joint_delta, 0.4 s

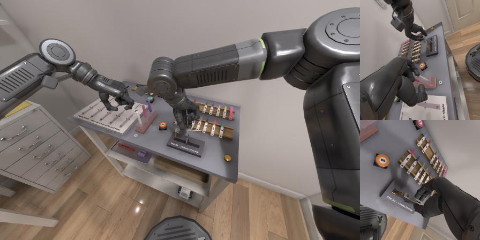R joints 127 16 -111 100 102 -97 102, 433 -80 103, -40 -12 -91, 79 -54 -28, 10, tips 15 34 124, 24 59 125, 6 60 125, -10 41 62, -21 39 57. L joints 99 42 -75 80 121 -82 -53, 523 155 139, 0 -6 -100, 6 100 -6, 13, tips 17 -27 106, 18 -67 107, 7 -43 74, -9 -40 66, -21 -39 59. Torso joints 210. Base. Head -8 38. Camera 142 -11 448, 70 -11 -71, -14 -99 2

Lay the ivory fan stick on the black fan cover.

R492479497480505494525490t500504499i500498499m500499500r500500500l500500500 L500500500500500500500501t500500500i499500500m500500500r500500500l500500500 B500500500 E500500
